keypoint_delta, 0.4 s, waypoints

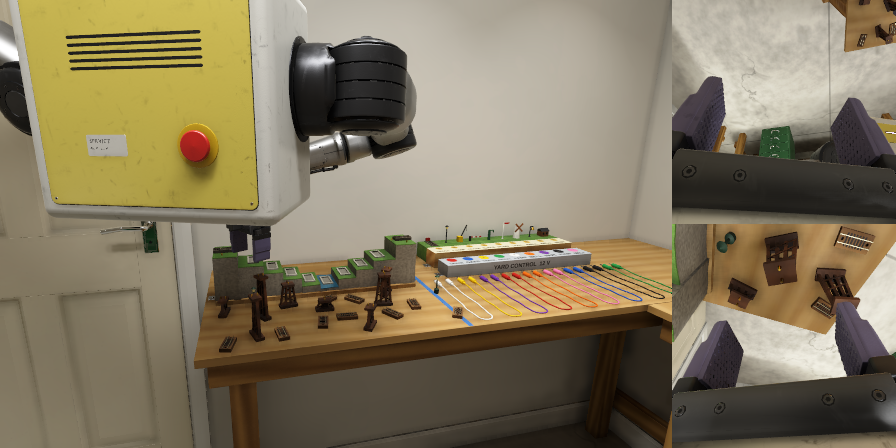R -195 271 864, 0 100 0, 69 0 -73, 82. L -555 -158 906, 0 100 0, 99 0 -16, 94. Base. Camera 444, 0 24 97, 100 0 0

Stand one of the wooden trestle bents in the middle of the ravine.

R500522499526501473473501529 B500500500
